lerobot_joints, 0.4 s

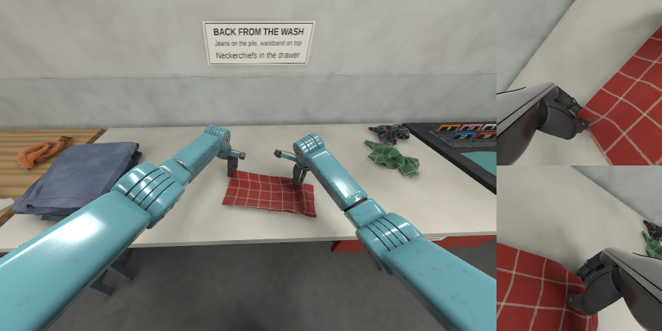R joints 56 11 -34 68 13 -92 56, 614 -190 847, -20 13 -97, 82 -52 -24, 21, tips 15 28 124, 21 65 125, 4 65 125. L joints 77 -8 -41 19 32 -62 9, 666 70 845, -24 5 -97, -95 22 24, 0, tips 16 -46 122, 23 -53 126, 3 -46 123. Torso joints 296. Base. Head 0 42. Camera 156 0 1357, 74 0 -67, 0 -100 0
{"right_j1.pos": 56.0, "right_j2.pos": 11.2, "right_j3.pos": -33.9, "right_j4.pos": 67.6, "right_j5.pos": 13.3, "right_j6.pos": -92.4, "right_j7.pos": 56.2, "right_grip.pos": 22, "right_thumb_x.pos": 15.0, "right_thumb_y.pos": 28.5, "right_thumb_z.pos": 124.0, "right_index_x.pos": 21.0, "right_index_y.pos": 64.7, "right_index_z.pos": 124.9, "right_middle_x.pos": 4.1, "right_middle_y.pos": 64.6, "right_middle_z.pos": 125.1, "left_j1.pos": 76.9, "left_j2.pos": -8.4, "left_j3.pos": -40.6, "left_j4.pos": 18.8, "left_j5.pos": 31.7, "left_j6.pos": -61.7, "left_j7.pos": 8.6, "left_grip.pos": 0, "left_thumb_x.pos": 15.9, "left_thumb_y.pos": -45.7, "left_thumb_z.pos": 122.5, "left_index_x.pos": 23.0, "left_index_y.pos": -53.5, "left_index_z.pos": 125.9, "left_middle_x.pos": 3.5, "left_middle_y.pos": -45.5, "left_middle_z.pos": 123.1, "t1.pos": 295.5, "forward.pos": 0.0, "left.pos": 0.0, "turn_left.pos": 0.0, "pan.pos": 0.0, "tilt.pos": 42.1}

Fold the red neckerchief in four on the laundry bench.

{"right_j1.pos": 56.6, "right_j2.pos": 10.5, "right_j3.pos": -33.3, "right_j4.pos": 66.4, "right_j5.pos": 11.8, "right_j6.pos": -93.7, "right_j7.pos": 59.6, "right_grip.pos": 36, "right_thumb_x.pos": 14.8, "right_thumb_y.pos": 21.9, "right_thumb_z.pos": 124.0, "right_index_x.pos": 21.1, "right_index_y.pos": 72.0, "right_index_z.pos": 124.9, "right_middle_x.pos": 4.1, "right_middle_y.pos": 72.0, "right_middle_z.pos": 125.2, "left_j1.pos": 76.9, "left_j2.pos": -8.5, "left_j3.pos": -40.6, "left_j4.pos": 18.8, "left_j5.pos": 31.7, "left_j6.pos": -61.7, "left_j7.pos": 8.6, "left_grip.pos": 0, "left_thumb_x.pos": 18.7, "left_thumb_y.pos": -68.9, "left_thumb_z.pos": 110.4, "left_index_x.pos": 19.5, "left_index_y.pos": -32.9, "left_index_z.pos": 115.5, "left_middle_x.pos": 4.5, "left_middle_y.pos": -41.0, "left_middle_z.pos": 120.4, "t1.pos": 295.5, "forward.pos": 0.1, "left.pos": -0.1, "turn_left.pos": 0.0, "pan.pos": 0.0, "tilt.pos": 42.3}
